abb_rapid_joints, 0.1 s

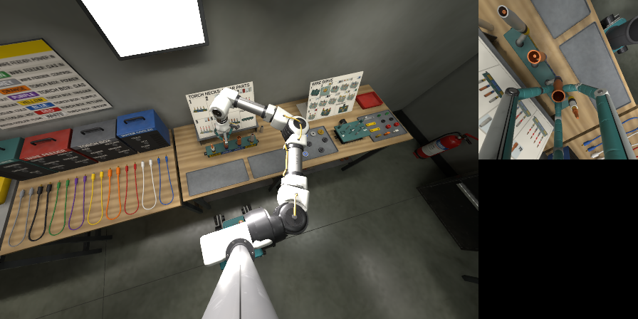R joints 91 33 -84 84 -90 96 116, 562 -91 208, -1 0 -100, -43 90 1, 22, tips 0 -17 199, 15 8 199, -15 9 199. Torso joints 393. Base. Camera 50 -25 1074, 38 -12 -92, -30 -95 0
MoveAbsJ [90.9,33.1,-83.9,84.3,-90.5,96.2,115.7], vmax, fine, tool0;
g_MoveTo 21.7;
Set_thumb [0.0,-16.9,198.6];
Set_index [15.2,8.4,198.9];
Set_middle [-15.0,8.8,198.7];
Set_torso [392.8];
Set_base [0.0,0.0,0.0];

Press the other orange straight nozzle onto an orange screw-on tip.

MoveAbsJ [90.3,33.1,-84.1,84.6,-90.9,95.6,115.9], vmax, fine, tool0;
g_MoveTo 6.9;
Set_thumb [0.0,-7.2,195.5];
Set_index [1.9,0.9,193.9];
Set_middle [-2.3,1.2,193.6];
Set_base [0.0,-0.2,0.0];
